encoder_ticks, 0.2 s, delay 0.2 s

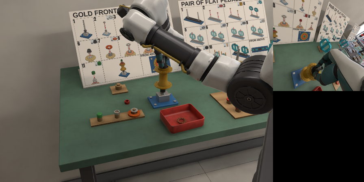R joints 26 15 88 -26 -111 78, 456 -429 143, 0 0 -100, -8 -100 0, 5, tips 15 33 124, 16 60 125, 7 45 63, -10 43 56, -22 41 51. Torso joints 457. Base. Camera 164 245 458, 44 -75 -50, -87 -49 -4
2340,2213,3050,1752,783,2938,5,15,33,124,16,60,125,7,45,63,-10,43,56,-22,41,51,457,0,0,2048

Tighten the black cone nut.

2216,2308,3226,1951,936,2665,11,15,29,124,16,65,125,7,45,63,-10,43,56,-21,41,51,457,0,0,2048
